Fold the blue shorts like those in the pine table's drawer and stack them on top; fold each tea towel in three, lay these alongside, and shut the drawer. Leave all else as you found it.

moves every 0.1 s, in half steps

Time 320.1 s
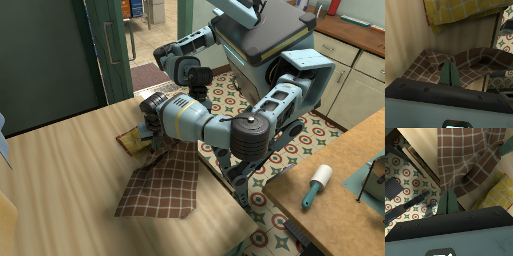C542 R502668436491595470402486485002e470632518 L469671412494599513593501538001e537605364

R490474519515480510500 L502458466506472501500
R494462517509482507500 L500452484506480503500
R496452516504486504500 L498448504505486507500
R498444516502488502500 L497444512503488506500
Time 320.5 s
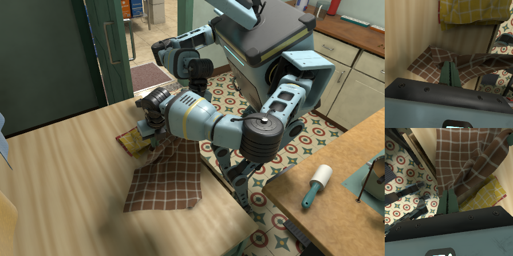C542 R501660440489596475406482472002e468626517 L469661408489598516585501552001e541602361

R498444516502488502500 L496444514503488506500
R498446516502486502500 L496444514505490507500e506476499
R498446514502486502500e486448513 L496446514505490507500e506472497
R498444514500488502500e486434513 L496444514505488507500
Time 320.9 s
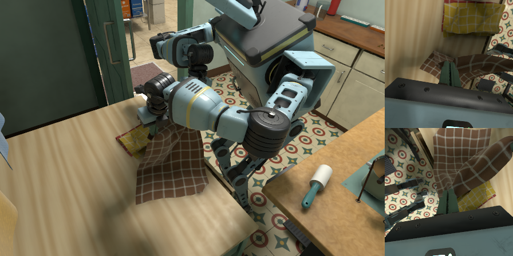C542 R500650443490596475409481463002e466617519 L468650411483597518581503558001e543597360

R498444516500488502500e491444511 L498444514505488507500
R498444516502488502500e495458507 L499444512503490506500
R498446514502488502500e495452511 L497444512503490506500
R494452517500492500500e494446521 L494452517505492507500
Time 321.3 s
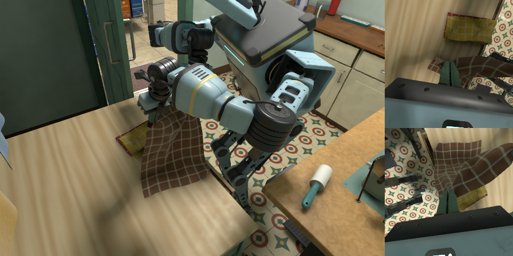C542 R500636446490596475413480455002e464606521 L467637414476595519575505566001e544592361

R492458521500496498500e493458525 L491458523505496507500
R491460523500496498500 L489460525503498506500
R489462523500496498500 L489462523503498506500
R489462523498498498500 L491460523503498506500
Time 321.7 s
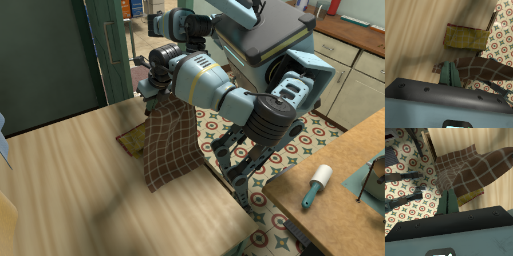C542 R498627451493596474415481452002e463599526 L465628418471593522573507568001e543589362

R489462523498498498500e494472532 L491460523503498508500
R491460523500498498500e496456536 L489460523503498508500
R491460523500498496500e498462532 L491462523503498506500
R491460523 L491462523505498507500
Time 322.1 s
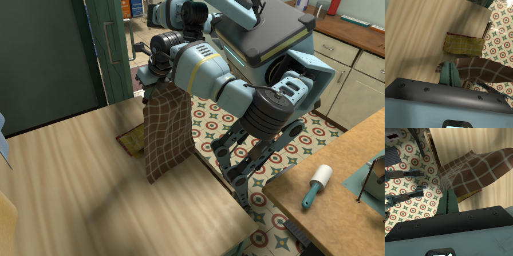C542 R496619456495596474415482451002e462592533 L463620423466591523572509569001e541586364

R490464521500498498500 L490462521505498507500
R494480513500498498500 L494480513502498504500
hold
hold
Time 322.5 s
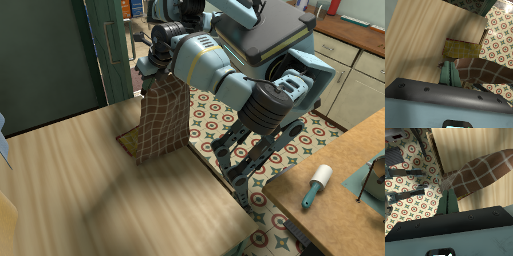C542 R495614459497596473415483450002e462590536 L462614427463589524571510570001e540583365

L500500498
R500500500
hold
hold
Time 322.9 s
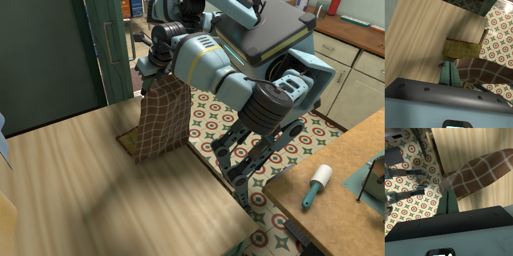C542 R495614459496596473415483450002e462590536 L462614426463589524571511570001e540584365

R500490500500500502500e501502494 L500490500e490518501
R500472500e503498488 L500470500500500502500e477534503
R502456500e508486487 L500454500e475532509
R502450500500500502500e509474491 L500446500e478518516
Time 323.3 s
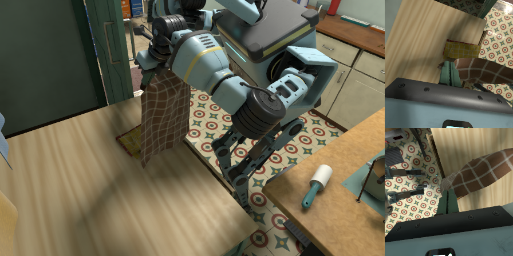C542 R495608459495596473415482450002e463589534 L462608426461589524571511570001e537588366

R500456500e511476493 L502456502e479514522
R498466500500500500500e510482497 L500470500e483514522
R498486498500500498500e506498499 L496490500500500498500e486524520
R498504500e502512496 L496508498e486530515
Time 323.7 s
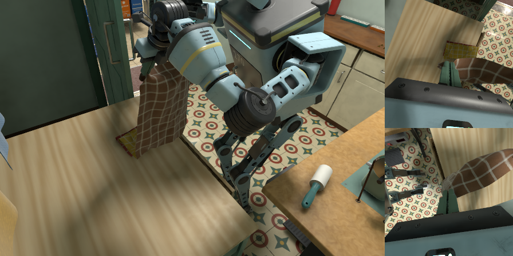C542 R495601459495596473415482450002e465585533 L462601427462589525571511570001e533592371

R498506500500500498500
hold
hold
hold
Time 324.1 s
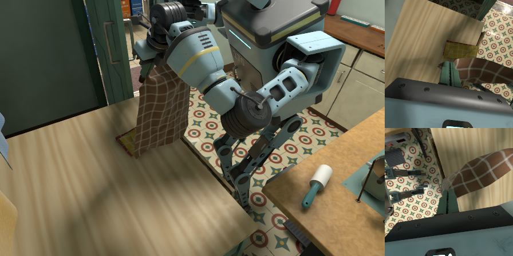C542 R495602459496596473415483450002e465587532 L462602426463589524571510570001e532594371

R500498500
hold
hold
hold
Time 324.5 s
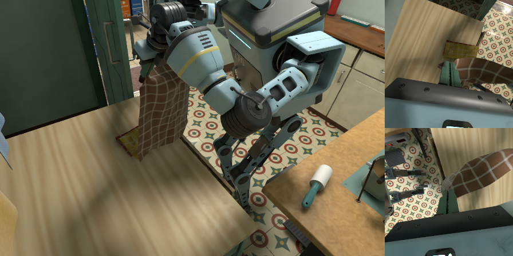C542 R494601459496596473415483450002e465587532 L462602426463589524571510570001e532594371

hold
hold
hold
hold
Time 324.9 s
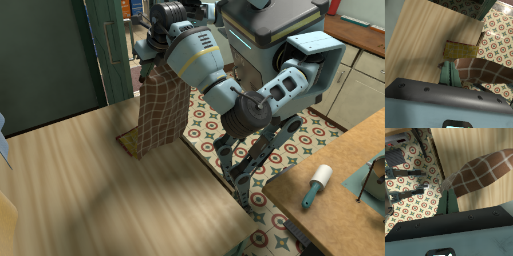C542 R494601459496596473415483450002e465587532 L462602426463589524571511570001e532594371

hold
hold
hold
hold
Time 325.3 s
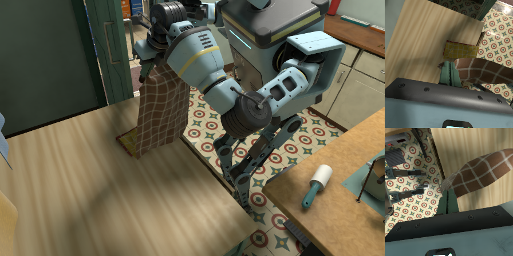C542 R495601459496596473415483450002e465587532 L462602426463589524571511570001e532594371

hold
hold
hold
hold
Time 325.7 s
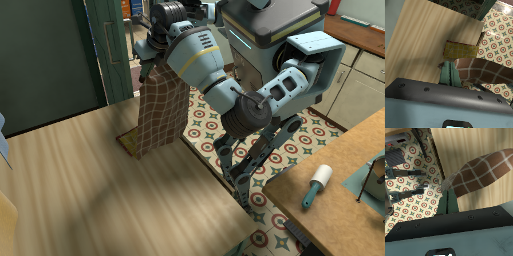C542 R494601459496596473415483450002e465587533 L462602426463589524571511570001e532594371

hold
R493500507e499494512 L493502507
R486500515e495490526 L484504514
R484500520e494490532 L480506518
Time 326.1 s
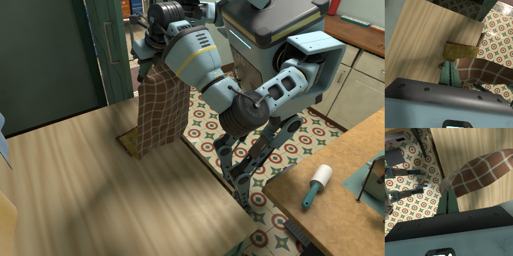C542 R493601461496596473415483450002e464585535 L460603428463589524571510570001e531594373

R484502518e497488528 L482506518502500502500
R484498516e499484528 L482502516
R484500516e499486528 L482506516
R484500518e499488530 L480508518
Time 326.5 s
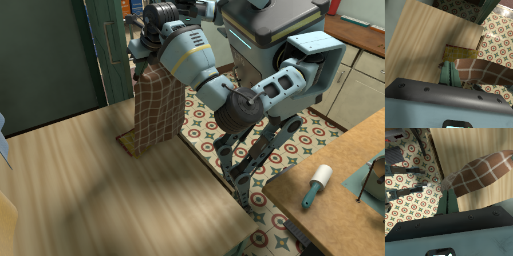C542 R490601464496596473415483450002e464583542 L456603431462589525571511570001e528594375

R484502518500498500500e499490530 L480508516
R486506517e499492530 L484508514
R488512513e499496524 L488512513
R489516511e499498524 L489516511
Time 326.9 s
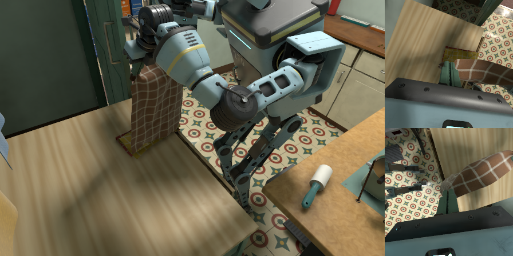C542 R486603468496596473416483449002e463582548 L452606435462589525571511570001e525595378

R489514511e501494522 L489514511502500502500
R489516511 L491516511
R489516511 L489514511500500500500
R486514515502500502500 L486514515
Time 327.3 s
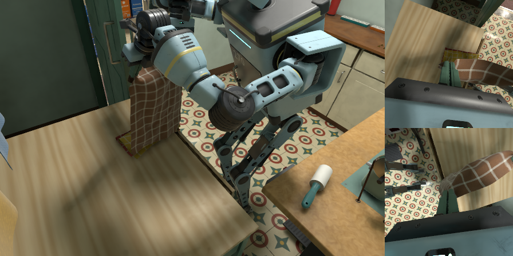C542 R484606470496596473416483449002e463582552 L450609437461589526571511570001e524596380

R484510518 L484510518
R482508520502502502500 L482508518
R482508520502502502500 L482508518
R482508518504500502500 L482508518
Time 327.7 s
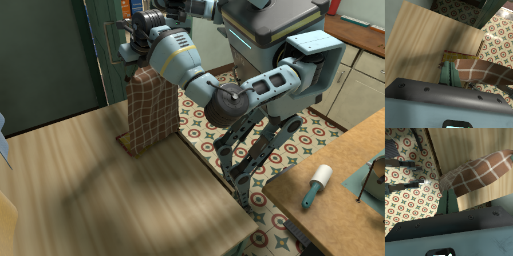C542 R480608474494596474415482450002e463584556 L447611440462589526571510570001e521597383

R482508518 L482508518
R482508518502500502500 L482508518
R482508518502500502500 L482508520
R482508518502500502500 L482506520
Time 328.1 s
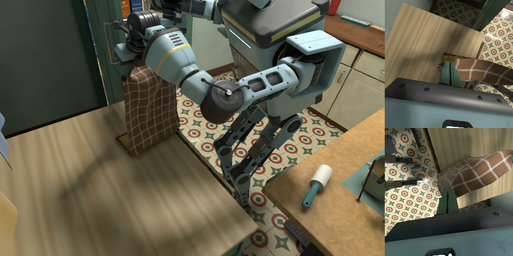C542 R476610478493597476416481450002e463585560 L442613445462589526571510570001e519597388

R482508518502500502500 L482508518
R482510518502502504500 L482510516
R484510518 L484512518
R484512516504500502500 L484510516
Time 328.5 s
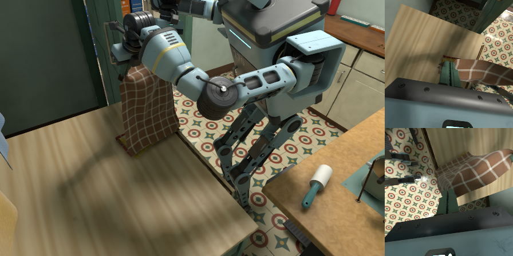C542 R472612482491597477416480450002e464587565 L438615449461589526571510570001e516597392

R484512516 L484510516
R484512516504500502500 L484512516502500502500
R484510516 L484512518
R484510516502502502500 L484512516
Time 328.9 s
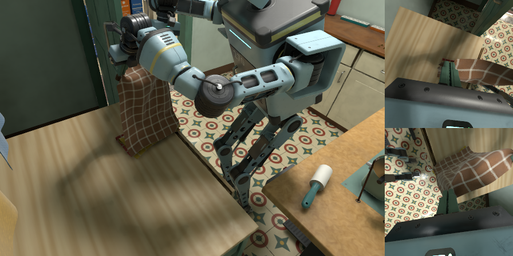C542 R469615485489597480416480450002e464588568 L435617452461588526571511570001e514598395

R484510516502502502500 L484512516
R484512516502500502500 L484512516
R482512516502500502500 L484510516
R484512516502500502500 L484512516
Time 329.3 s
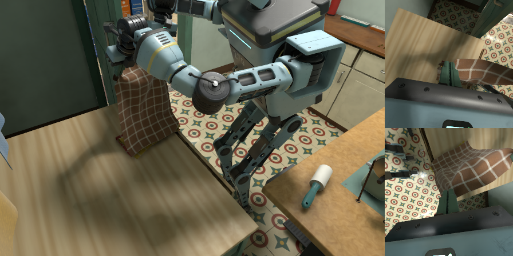C542 R465617489488597481416479450002e465590571 L431620456461588526571511570001e512598399

R484512516504500502500 L484512516
R484514516504500502500 L484514516502500502500
R484514516504500502500 L484514516
R484514514504502502500 L484516514
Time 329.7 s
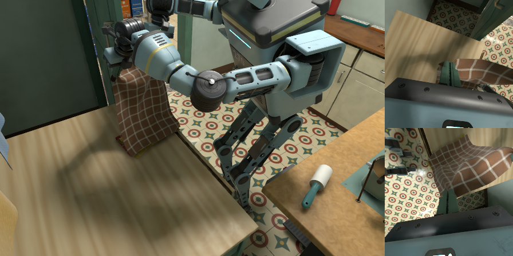C542 R462620493486598484416479450002e466591574 L428623459460588527571511570001e511600403

R486514515e504500515 L484514514
R486516515502500502500 L486514515502500502500
R484516516504500504500 L486514515
R484516516 L486516517
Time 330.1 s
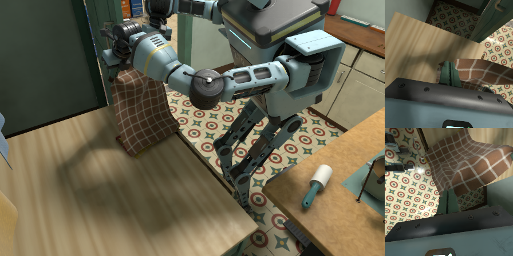C542 R459623495484598485416479450002e466592577 L425626462459587528571511570001e510601407

R486514515504502502500 L484516516
R486514515 L484516516502500502500
R484516516504500502500 L484516514
R484516516504500502500 L484516512
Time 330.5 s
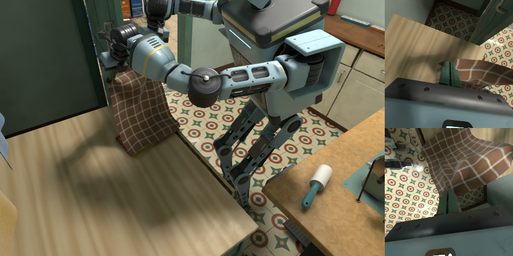C542 R455627499482598488416479450002e467593580 L421630466459586529571511570001e508602411

R486514515 L486514515
R491508509502500500500 L493508509
hold
hold
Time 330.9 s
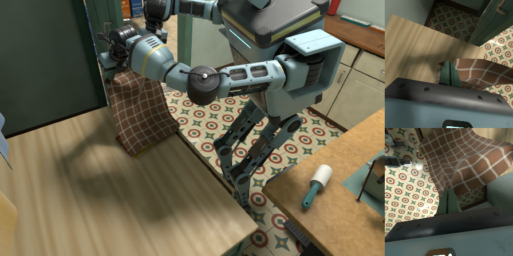C542 R454628501482598489416479450002e468594581 L420631467459586529571511570001e508602414

hold
hold
hold
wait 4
R500502502 L498500502502500500500
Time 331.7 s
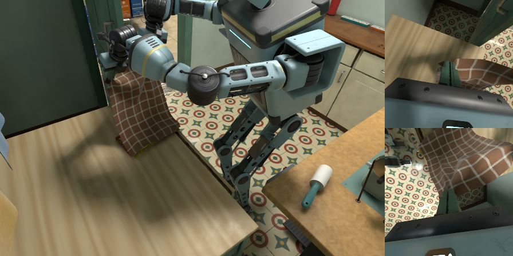C542 R454628501482598489416479450002e468594581 L420631467459586529571511570001e508602414

R497504510504502502500 L495502511504500504500
R494506517506502505500 L494506519506500505500
R501512508504502502500 L501514510502500500500
R511522493 L509520493497500494500
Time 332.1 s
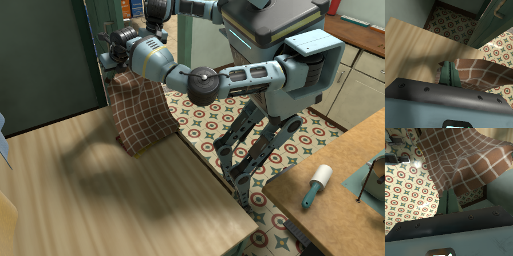C542 R453630503480598492416479450002e468594582 L419633470457585531571510570001e508603415

R516526484500500498500 L516526484493498491500
R516524484498500498500 L516526482493498491500
R516524484498498498500 L516526484493498489500e503498490
R516526484498498498500 L516524484493500489500
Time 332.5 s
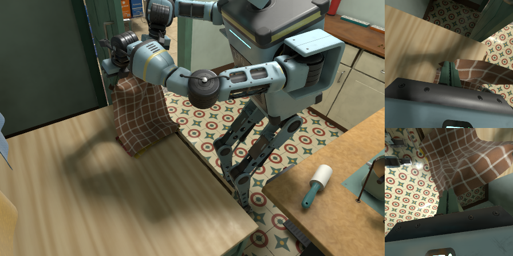C542 R457635499482598491416480450002e467597579 L423638466463589526571509570001e508604413

R516526484498500498500 L516524484493500489500
R516524484498500498500 L516526484493498489500
R518524482498498496500 L516526482493498491500
R521524478496498496500e497508490 L519524478493500491500
